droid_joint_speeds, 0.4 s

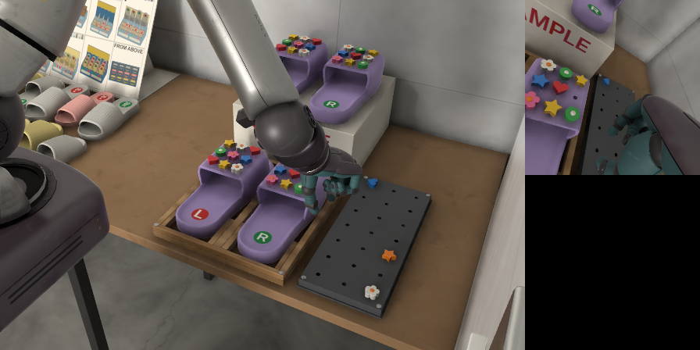R joints 18 49 -34 117 -60 -42 49, 427 -285 92, 3 -1 -100, 96 -28 3, 17, tips 15 25 124, 16 69 126, 7 44 74, -10 40 66, -21 39 59. Torso joints 748. Base. Camera -232 -516 656, 71 37 -59, 46 -89 0

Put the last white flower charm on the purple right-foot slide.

[0.20, 0.24, -0.07, -0.11, 0.38, 0.09, 0.16, 0.83, 0.000, 0.000, 0.000, 0.000, 0.000, 0.000, 0.000, 0.000, 0.000, 0.000, 0.000, 0.000, 0.000, 0.000, 0.000, -0.001, 0.000, 0.000, 0.000]
